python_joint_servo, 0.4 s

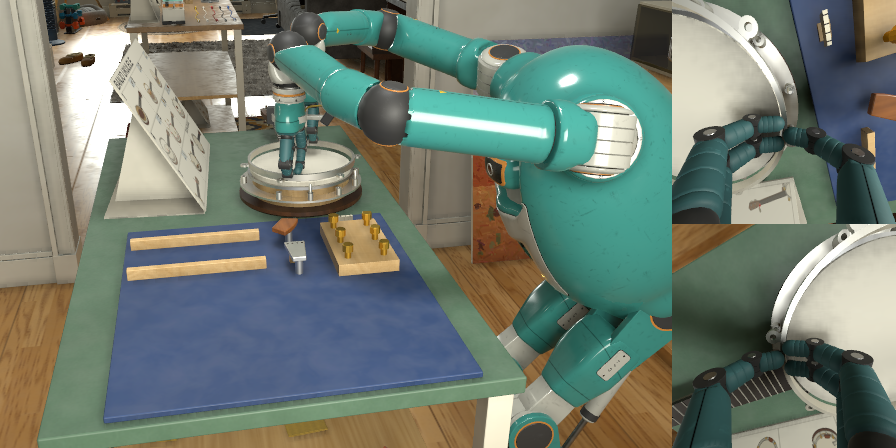R joints 111 79 -66 106 -78 96 159, 500 -248 80, -1 0 -100, 26 97 0, 0, tips 0 -9 130, 12 7 131, -12 8 131. L joints 124 29 -70 70 -85 98 143, 551 -46 78, 0 0 -100, 26 97 0, 0, tips 0 8 129, 12 -8 132, -12 -7 131. Torso joints 361. Base. Camera 601 1279 568, -9 -91 -41, -99 10 0
right.servo_j([1.941, 1.379, -1.156, 1.856, -1.362, 1.680, 2.783])
right.gripper.move(0.000)
right.move_thumb(0.000, -0.009, 0.130)
right.move_index(0.012, 0.007, 0.131)
right.move_middle(-0.012, 0.008, 0.131)
left.servo_j([2.165, 0.513, -1.224, 1.215, -1.487, 1.707, 2.497])
left.gripper.move(0.000)
left.move_thumb(0.000, 0.008, 0.129)
left.move_index(0.012, -0.008, 0.132)
left.move_middle(-0.012, -0.007, 0.131)
torso.move(0.361)
base.move(0.000, 0.000, 0.000)

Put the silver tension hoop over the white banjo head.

right.servo_j([1.927, 1.379, -1.160, 1.865, -1.378, 1.662, 2.800])
right.move_thumb(0.000, 0.002, 0.123)
right.move_index(0.012, -0.003, 0.125)
right.move_middle(-0.012, -0.004, 0.122)
left.servo_j([2.153, 0.509, -1.227, 1.202, -1.495, 1.693, 2.470])
left.move_thumb(0.000, -0.002, 0.122)
left.move_index(0.012, 0.005, 0.122)
left.move_middle(-0.012, 0.002, 0.126)
